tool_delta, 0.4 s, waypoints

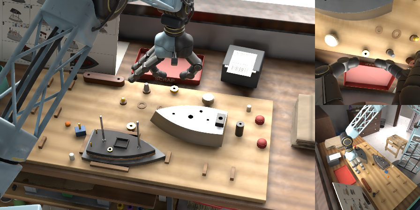R 32 1011 1135, -2 100 -1, -100 -2 6, 38, tips 0 -33 158, 30 125 157, 0 28 160, -30 120 161. Base. Camera 1088, -1 71 71, 100 2 0

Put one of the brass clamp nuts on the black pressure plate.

R496498520500498497499t500500500i500501500m500500501r500505496 B500500500
